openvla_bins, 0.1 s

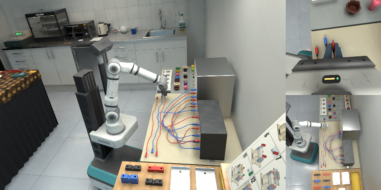R 188 -8 1747, 20 42 89, 98 1 -22, 11. Base. Camera 909, -11 -87 -49

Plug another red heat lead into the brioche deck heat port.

129 117 117 129 138 134 1 128 128 128
